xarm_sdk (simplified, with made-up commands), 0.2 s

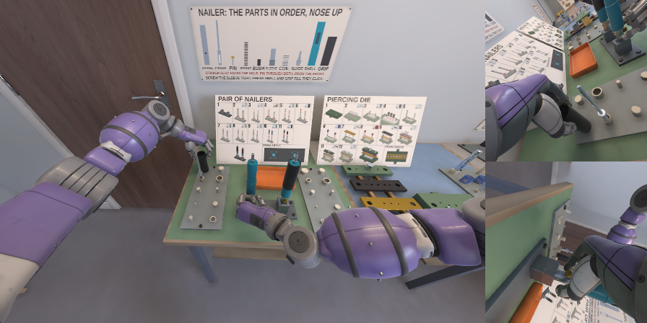R 488 43 854, 93 15 -34, -15 99 0, 18, tips 15 24 124, 15 70 125, 7 43 73, -10 40 66. L 641 263 873, 6 -3 -100, -39 92 -5, 28, tips 15 -25 125, 24 -68 125, 6 -68 125, -10 -43 56. Base. Head 10 42. Camera 176 15 1296, 73 13 -67, 17 -99 0
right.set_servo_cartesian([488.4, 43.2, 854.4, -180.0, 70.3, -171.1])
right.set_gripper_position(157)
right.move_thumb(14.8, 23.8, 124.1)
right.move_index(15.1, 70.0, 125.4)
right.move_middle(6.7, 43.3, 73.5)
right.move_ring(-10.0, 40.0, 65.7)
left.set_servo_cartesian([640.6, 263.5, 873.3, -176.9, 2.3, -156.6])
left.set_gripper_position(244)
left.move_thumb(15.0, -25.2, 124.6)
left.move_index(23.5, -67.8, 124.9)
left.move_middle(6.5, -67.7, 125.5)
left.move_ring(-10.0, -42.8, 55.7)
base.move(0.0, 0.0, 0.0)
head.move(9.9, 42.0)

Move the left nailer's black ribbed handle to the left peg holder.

right.set_servo_cartesian([488.7, 43.2, 854.4, -180.0, 70.3, -171.1])
right.set_gripper_position(155)
right.move_thumb(14.8, 24.1, 124.1)
right.move_index(14.8, 69.8, 125.3)
right.move_middle(6.6, 43.4, 73.7)
right.move_ring(-10.0, 39.9, 65.6)
left.set_servo_cartesian([640.6, 263.5, 868.3, -176.9, 2.3, -156.6])
left.set_gripper_position(107)
left.move_thumb(16.1, -42.5, 120.4)
left.move_index(22.2, -60.5, 123.1)
left.move_middle(6.3, -58.4, 122.2)
left.move_ring(-10.0, -42.8, 55.6)
